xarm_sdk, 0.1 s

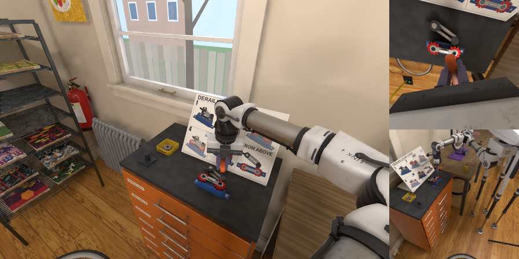R 696 -171 146, 1 0 -100, -26 -97 0, 15. Base. Head -8 33. Camera 258 -12 595, 83 -12 -55, -14 -99 0
arm.set_servo_cartesian([695.9, -170.9, 145.6, -179.9, -0.6, -15.2])
arm.set_gripper_position(117)
base.move(0.0, 0.0, 0.0)
head.move(-7.9, 33.1)

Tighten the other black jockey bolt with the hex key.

arm.set_servo_cartesian([695.4, -171.2, 144.6, -179.9, -0.6, -45.6])
arm.set_gripper_position(0)
base.move(-0.1, 0.0, 0.0)
